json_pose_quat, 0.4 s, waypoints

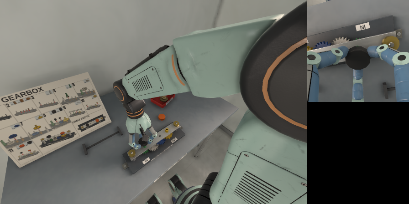R 269 49 102, -22 1 -98, 69 71 -15, 35, tips 0 -26 146, 22 13 146, -22 12 146. Base. Camera 46 161 569, 58 -43 -69, -60 -80 0
{"arm": {"position": [0.269, 0.049, 0.102], "rotation": [0.103, -0.377, -0.920, 0.037], "gripper": 0.035, "thumb": [0.000, -0.026, 0.146], "index": [0.022, 0.013, 0.146], "middle": [-0.022, 0.012, 0.146]}, "base": [0.000, 0.000, 0.000]}

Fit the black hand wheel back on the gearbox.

{"arm": {"position": [0.263, 0.049, 0.099], "rotation": [0.095, -0.378, -0.921, 0.033], "gripper": 0.020, "thumb": [0.000, -0.005, 0.137], "index": [-0.004, -0.002, 0.131], "middle": [0.005, -0.003, 0.131]}}
